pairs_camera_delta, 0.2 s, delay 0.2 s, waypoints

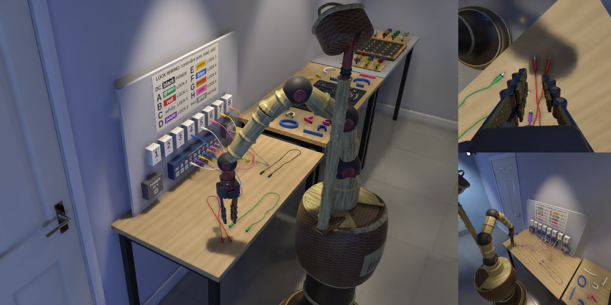R 0 287 2041, 3 89 45, -94 17 -29, 26. Base. Camera 1453, 1 -84 -54

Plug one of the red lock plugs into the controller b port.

position x=-2 y=+68 z=+43 rotation rx=-0.1 ry=+0.2 rz=+0.3 | base forward=+0 left=+0 turn_left=+0.0
